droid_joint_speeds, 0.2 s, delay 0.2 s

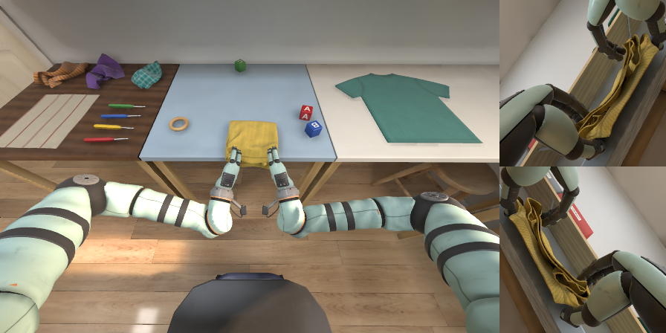R joints 62 45 -88 113 -29 -103 125, 543 -77 14, 94 0 -34, 33 31 89, 37, tips 13 13 105, 17 64 105, 3 62 106. L joints 71 40 -97 111 -18 -114 133, 543 49 15, 94 0 -34, -32 31 -89, 33, tips 13 -14 105, 18 -59 105, 3 -62 105. Torso joints 122. Base. Head 0 40. Camera 230 0 449, 54 0 -84, 0 -100 0

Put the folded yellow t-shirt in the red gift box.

[0.00, 0.00, 0.00, 0.00, 0.00, 0.00, 0.00, 0.72, 0.000, 0.013, 0.000, 0.000, -0.017, 0.000, 0.000, -0.018, 0.000, 0.00, 0.00, 0.00, 0.00, 0.00, 0.00, 0.00, 0.76, 0.000, -0.013, 0.000, 0.000, 0.015, 0.000, 0.000, 0.015, 0.000, 0.000, 0.000, 0.000, 0.00, 0.00, 0.00]
